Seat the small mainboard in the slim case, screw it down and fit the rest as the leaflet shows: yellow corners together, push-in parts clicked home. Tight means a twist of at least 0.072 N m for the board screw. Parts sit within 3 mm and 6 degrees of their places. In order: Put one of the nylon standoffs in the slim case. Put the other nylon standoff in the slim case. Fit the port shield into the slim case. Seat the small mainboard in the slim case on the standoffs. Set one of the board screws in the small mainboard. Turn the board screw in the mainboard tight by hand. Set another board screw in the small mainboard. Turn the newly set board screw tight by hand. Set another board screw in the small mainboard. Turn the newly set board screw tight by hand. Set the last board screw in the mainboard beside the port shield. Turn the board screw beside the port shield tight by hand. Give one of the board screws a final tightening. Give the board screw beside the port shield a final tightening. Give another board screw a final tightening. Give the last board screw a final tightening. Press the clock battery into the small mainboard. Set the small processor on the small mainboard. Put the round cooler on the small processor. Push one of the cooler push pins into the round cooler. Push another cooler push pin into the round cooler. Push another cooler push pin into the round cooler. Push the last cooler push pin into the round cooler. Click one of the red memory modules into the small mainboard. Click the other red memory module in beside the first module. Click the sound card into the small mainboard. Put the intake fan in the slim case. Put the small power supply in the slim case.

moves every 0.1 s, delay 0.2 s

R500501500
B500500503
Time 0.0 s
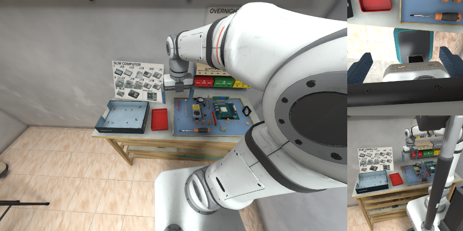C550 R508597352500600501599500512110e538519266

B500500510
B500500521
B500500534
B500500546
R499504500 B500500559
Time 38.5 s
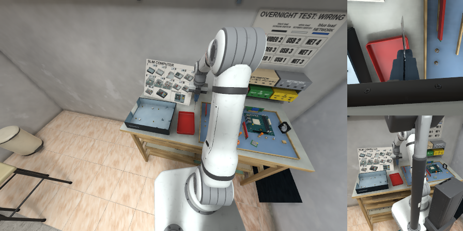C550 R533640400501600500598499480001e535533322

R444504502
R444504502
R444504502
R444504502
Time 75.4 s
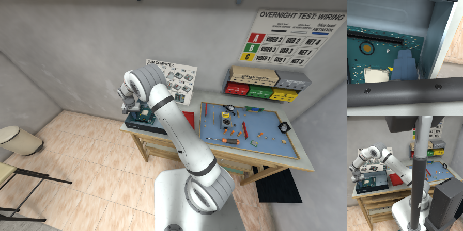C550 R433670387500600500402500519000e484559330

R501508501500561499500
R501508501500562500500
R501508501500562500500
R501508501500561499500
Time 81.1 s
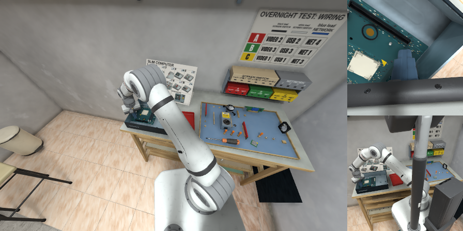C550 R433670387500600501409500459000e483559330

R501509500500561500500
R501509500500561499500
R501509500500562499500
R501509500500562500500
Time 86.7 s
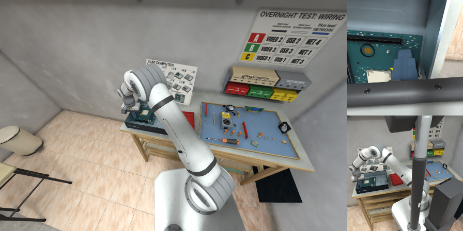C550 R433669386500600500401500483000e484558330

R500510500500491500500
R500509500500523500500
R500509500500548500500
R500509500500559500500
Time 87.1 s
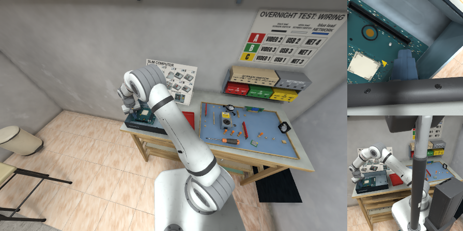C550 R433670387500600500403500476000e483559330

R500508500500561500500
R501508500500561499500
R501508500500561499500
R501508500500561500500
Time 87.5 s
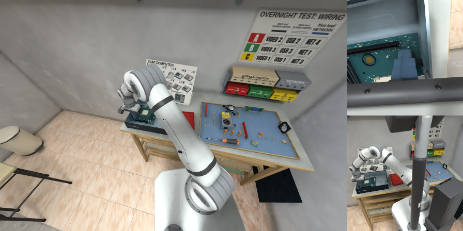C550 R433670386500600500414500551000e484559330

R501508500500562500500
R501508500500562499500
R501508500500561499500
R502508500500561500500
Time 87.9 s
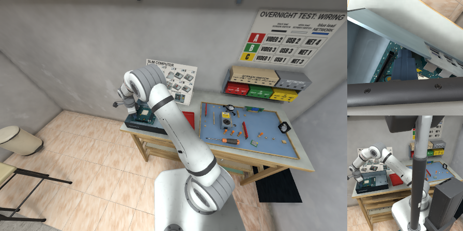C550 R433670387500600501486499599000e484559330

R502508500500561500500
R502508500499561499500
R502508500499562499500
R502508500500562499500
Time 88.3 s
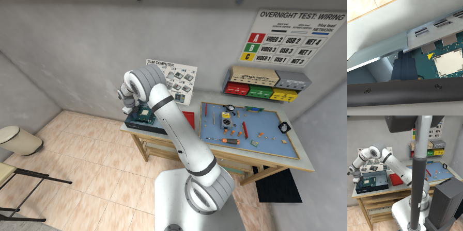C550 R433670387500600501568500573000e484559330

R501508499500561500500
R501508499500561500500
R501508499500562499500
R501508499499561499500
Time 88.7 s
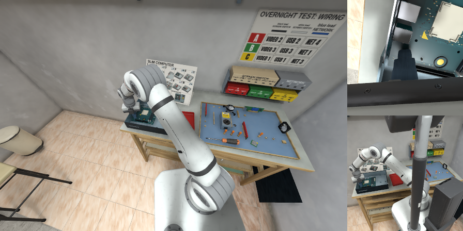C550 R433670387499600501600501492000e483559330

R501508499499561500500
R501508499500561500500
R501508499500562499500
R501508499500562499500
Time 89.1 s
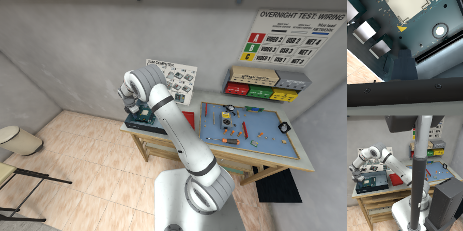C550 R433670387500600500556500417000e484559330

R501508499500561500500
R500508499500561500500
R500508500500557499500
R500508500500536499500
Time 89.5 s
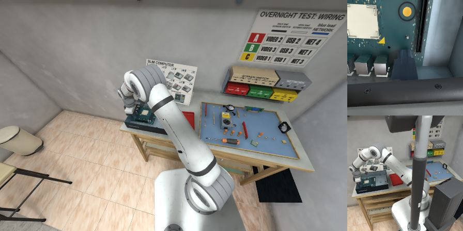C550 R433670387500600500470500405000e484559330

R500508500500514500500
hold
hold
R500504500
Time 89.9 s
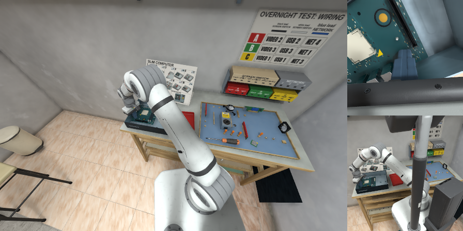C550 R433670387500600500442500419000e483559330

R500501500500497500500
R500501500500476500500
R501502499500453500500
R500504500500442500500
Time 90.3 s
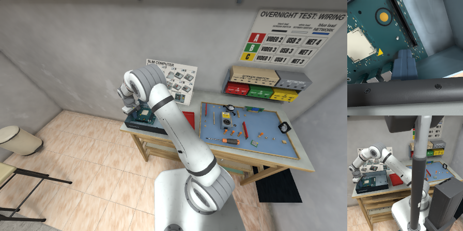C550 R433669386500600500454500411000e484558330

R500504500499440500500
R500503500499440500500
R500503500500440501500
R500504500500440501500
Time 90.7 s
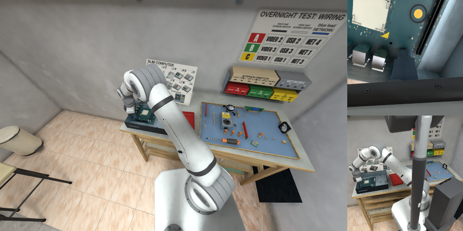C550 R433669386500600500539500408000e484558330

R500504500500440500500
R500504500499440500500
R500504500499440500500
R501504500500440500500
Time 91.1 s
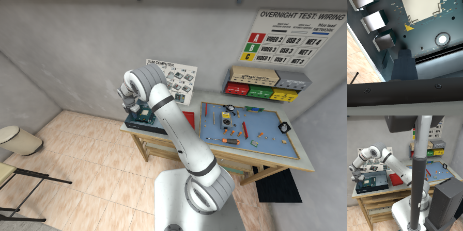C550 R433669386500600500596500473000e484558330

R500504500500440500500
R500504499500440500500
R500504500500440500500
R500503500500440500500
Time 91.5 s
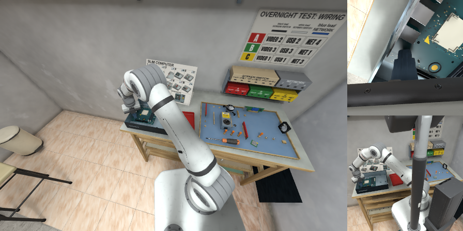C550 R433669386500600500581500559000e484558330

R500503500499440500500
R500504500499440500500
R500504500500440500500
R500504500500440501500
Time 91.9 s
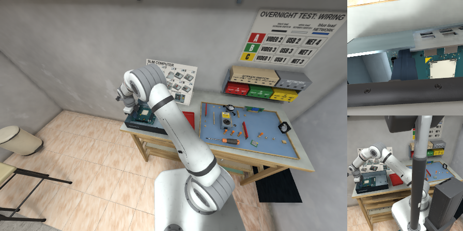C550 R433669387500600500505500600000e484559330

R500504499500440501500
R501504500500440500500
R500504500500440500500
R500504500500440500500
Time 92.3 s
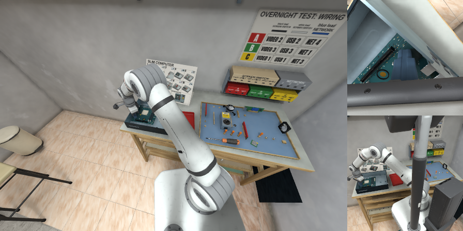C550 R433669386500600500425500566000e484558330

R500504500500440500500
R500503500500440500500
R500504500499444500500
R500507500499465500500
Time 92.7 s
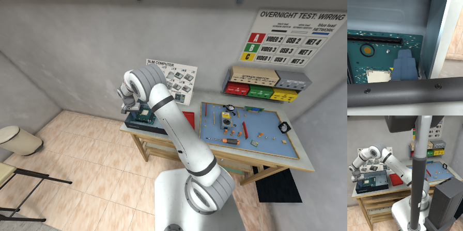C550 R433669386500600500402500483000e484558330

R500511500500491500500
R500509499500522500500
R500508499500546500500
R500508499500556500500
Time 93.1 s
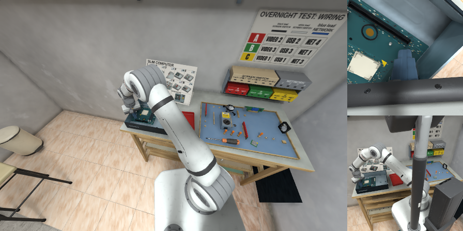C550 R433670387500600500406500466000e483559330

R500508500500558500500
R500508500500559500500
R500508500500560499500
R500508500500559499500
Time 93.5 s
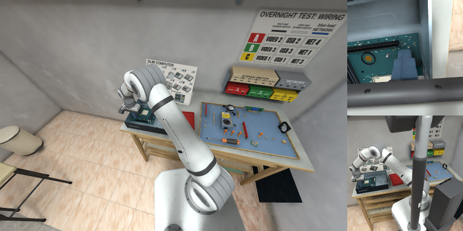C550 R433670387499600500412499547000e484559330

R501508500500559500500
R501508500500559500500
R501508500500559499500
R501508500500559499500
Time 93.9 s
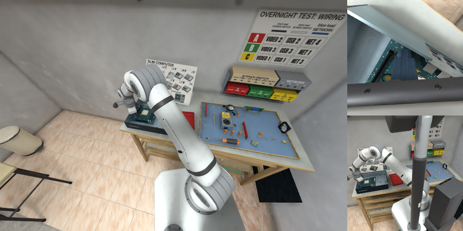C550 R433670387500600500489500599000e484559330

R501508500500559500500
R501508500500559500500
R501508500500559499500
R501508500500559499500
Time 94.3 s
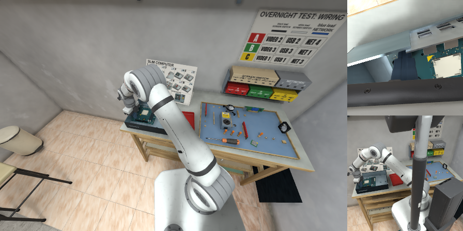C550 R433670387499600501560500580000e484559330

R501508500500559500500
R501508500500559500500
R501508500499559500500
R501508500499559500500
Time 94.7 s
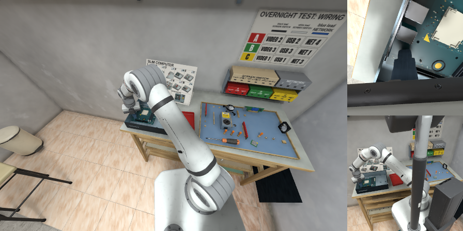C550 R433670387500600501600500496000e483559330

R501508500500559499500
R501508500500559499500
R501508500500559499500
R501508500500559500500
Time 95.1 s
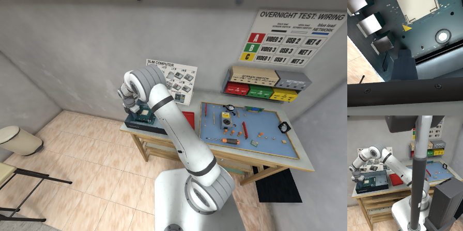C550 R433670387500600500570500428000e483559330

R501508500500555500500
R502508500500535499500
R502508499500513499500
hold
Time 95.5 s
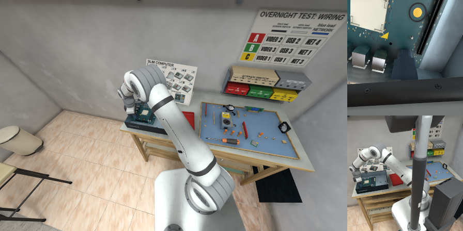C550 R433670387500600500505500400000e484559330

hold
R501505499
R501502499499500499514
hold
hold
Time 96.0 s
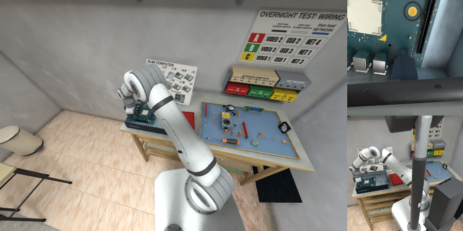C550 R433670386500600500504500400000e484559330

hold
hold
hold
hold
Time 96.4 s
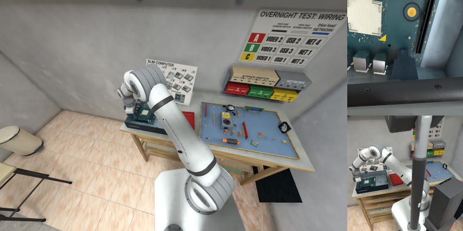C550 R433670386500600500504500400007e484559330

hold
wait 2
R500506500
R501508500500501500486
hold
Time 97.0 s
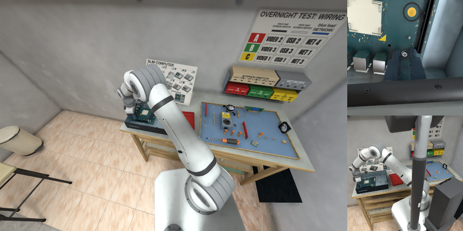C550 R433670386500600500503500400014e484559330

R500505500
hold
hold
hold
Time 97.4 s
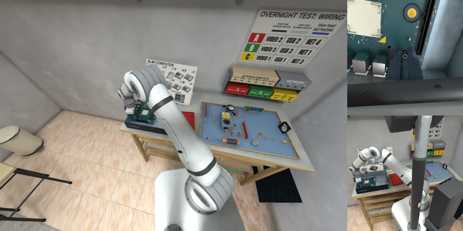C550 R433671386500600500503500400007e483559330

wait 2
R500504500500514500500
R500504500500529500500
R500504500500535500500
R500504500501533500500
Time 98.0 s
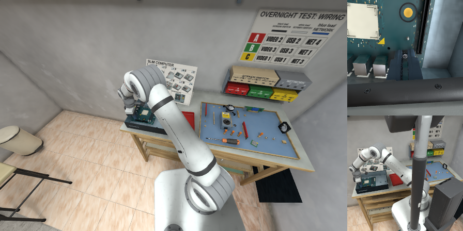C550 R433671386500600500482500402008e483559330

R500504500501521500500
hold
hold
hold
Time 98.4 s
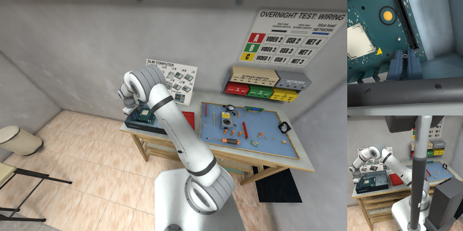C550 R433671386500600500452500412007e483559330

R500504500500500500515
R500504500500500500505
hold
hold
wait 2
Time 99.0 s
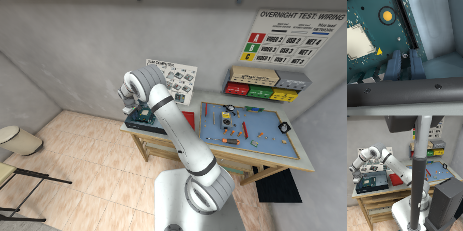C550 R433671386500600500452500412012e483559330

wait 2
R503493500
R509482499500499500510
R522476499500493500500
R535476498499487500500
R545480498499484500500
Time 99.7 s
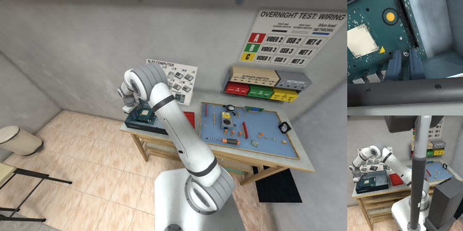C550 R436665386500600500454500411017e488554328

R552487497500483500500
R554493497500483500500
R555496497500482500500
R555499497500480500500
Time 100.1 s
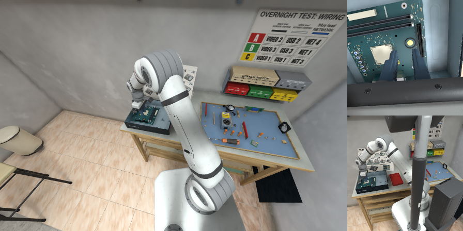C550 R456656385500600500476500403022e501542323

R555501496500479499500
R555502497499479499500
R555503497499478500500
R555504497500477500500
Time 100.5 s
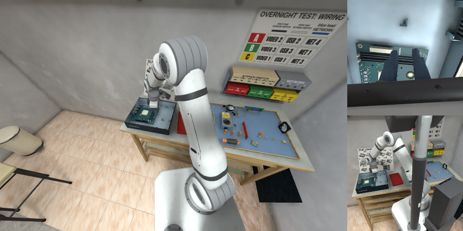C550 R480654384500600500506500400022e513536320

R555504497500477499500
R555503497500477499500
R556504497500477500500
R556504497500478500500
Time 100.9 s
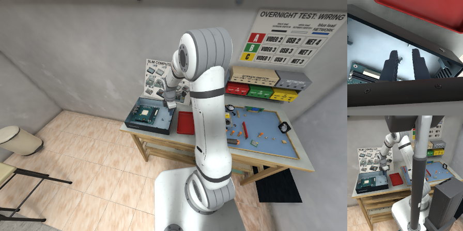C550 R507654383500600500543500410022e524532318

R555505497500479499500
R555507497500480499500
R555508497500481499500
R555510498500482500500
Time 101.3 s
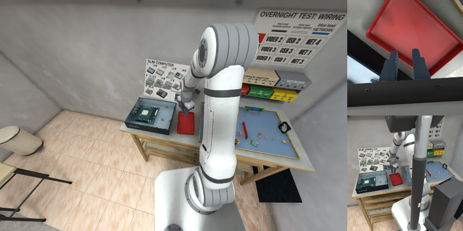C550 R531655381499600500569501428022e535530317

R553513498500483500500
R549519498500484499500
R543523498500486499500
R529524499500491499500
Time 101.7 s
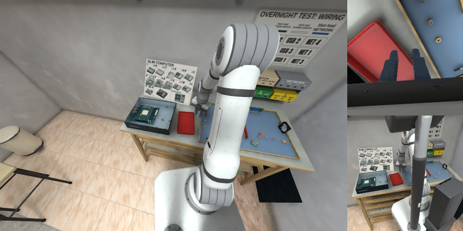C550 R551658380499600500584501445022e545532319

R515523500
R505516500
hold
hold
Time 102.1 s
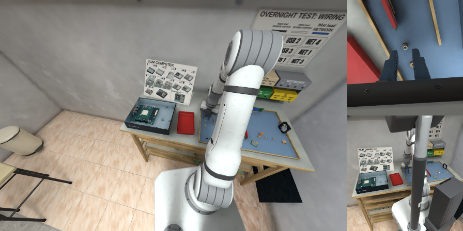C550 R562666380500600500589500455022e549536324

hold
R499509501500500500496
R499515501
R499516501
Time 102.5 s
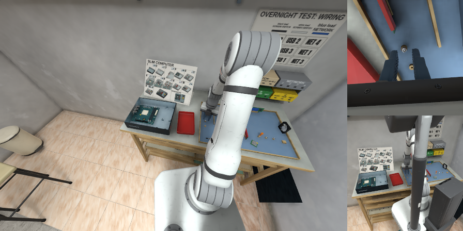C550 R562667380500600500589500454022e549536325

R499513500
R500509499
hold
hold
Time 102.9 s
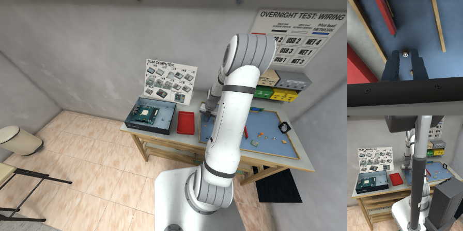C550 R562671380500600500589500454018e550538327

hold
R500504500500500500482
hold
hold
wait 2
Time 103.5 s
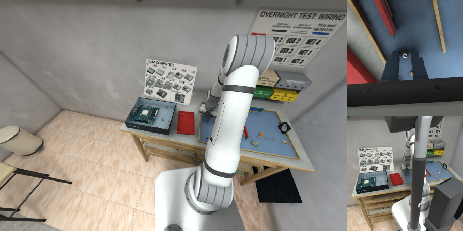C550 R562671380500600500589500454011e550538327

hold
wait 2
R500498500
R500492500
R500486500
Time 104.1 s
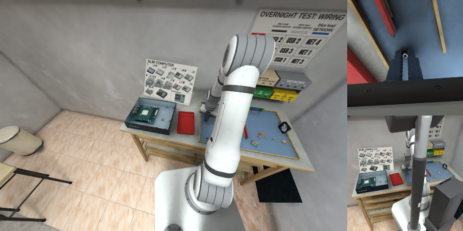C550 R562671380500600500589500454008e550538327

R500486500
R500492500
R500500500
hold
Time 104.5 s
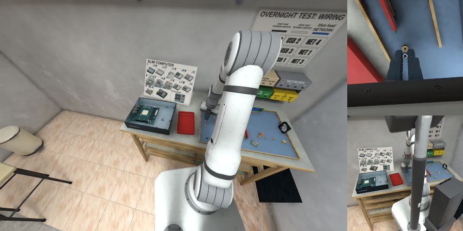C550 R562664380500600500589500454008e549535323

hold
R495495501500499500500
R489486503500496500500
R479483507500488500500
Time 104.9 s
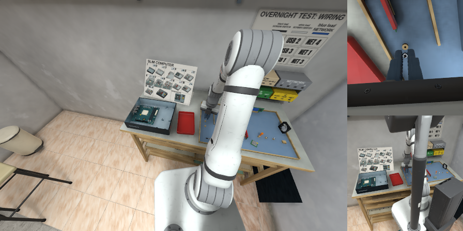C550 R562664380500600500589500455008e548534322

R470487510500481500500
R464491513500478500500
R460494514500476500500
R458497514500474501500
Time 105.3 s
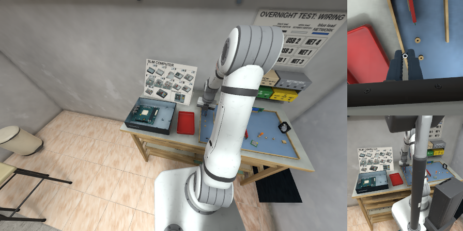C550 R551656384501600500596500474008e542532319

R458500515500473501500
R458501515500472501500
R458502515500471500500
R458502514500470500500
